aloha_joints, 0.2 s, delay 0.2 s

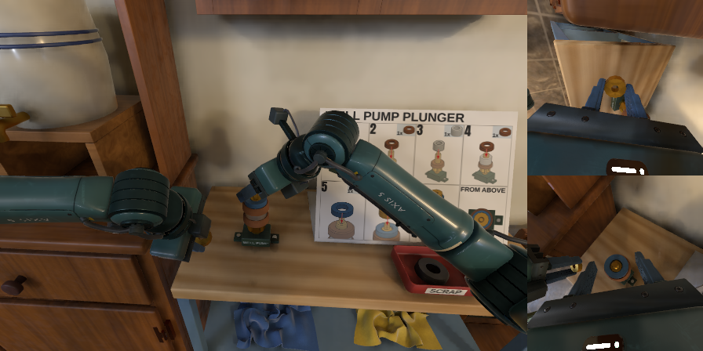R joints 65 17 -53 102 -126 80 19, 525 41 148, 45 52 -72, 75 -66 0, 68. L joints 96 50 -101 127 -121 72 166, 458 148 74, 52 -10 -85, 84 -11 53, 35. Torso joints 253. Base. Camera 119 6 441, 84 5 -54, 6 -100 0
[1.680, 0.873, -1.755, 2.221, -2.107, 1.248, 2.895, 0.32, 1.127, 0.303, -0.924, 1.781, -2.203, 1.397, 0.333, 0.62, 0.253, 0.000, 0.000, 0.000]

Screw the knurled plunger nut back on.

[1.781, 0.718, -1.633, 2.055, -1.752, 1.430, 2.919, 0.00, 1.082, 0.506, -0.847, 2.056, -2.246, 1.532, 0.564, 0.62, 0.253, 0.000, 0.000, 0.000]
